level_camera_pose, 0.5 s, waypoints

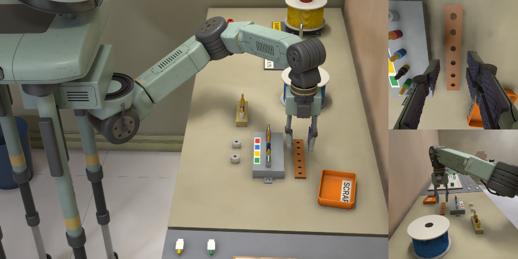R 228 938 1267, 0 100 0, 100 0 -10, 39. Base. Camera 1719, -3 58 82, 100 4 0
R557734567500600500600500490039 B500500500

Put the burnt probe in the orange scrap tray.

R557727567500600500576500435039
